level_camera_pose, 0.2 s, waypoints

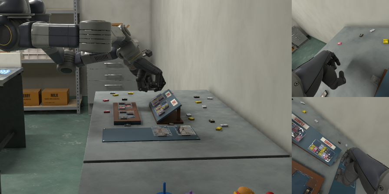R 18 287 1550, 0 100 -1, 99 0 10, 10, tips 17 29 106, 18 65 108, 6 44 75, -10 40 66, -21 39 60. L 11 357 1999, 21 97 -10, -43 0 -90, 10, tips 17 -29 107, 18 -65 108, 6 -44 74, -10 -40 66, -22 -39 60. Base. Camera 407, 0 19 98, 100 0 0
R505572637500600499599500510010t500500500i500500500m500500500r500500500l500500500 L503589750521597490457500410010t500500500i500500500m500500500r500500500l500500500 B500500500

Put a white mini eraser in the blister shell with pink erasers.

R505572638500600499599500510010t500499500 L504590752522597490460500408011t500500499m500500499r499500500l501500500
